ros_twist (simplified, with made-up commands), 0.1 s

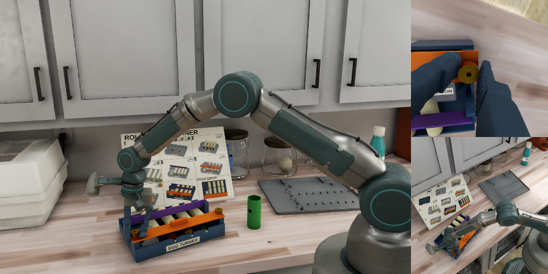R 575 432 95, 4 12 -99, 34 93 13, 27. Base. Camera -324 692 648, 83 -50 -26, -52 -85 -2

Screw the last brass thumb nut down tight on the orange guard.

twist: {linear: {x: 0.026, y: -0.012, z: 0.000}, angular: {x: 0.00, y: -0.02, z: -2.11}}
gripper: {position: 0.000}
cmd_vel: {linear: {x: 0.000, y: 0.000}, angular: {z: 0.00}}
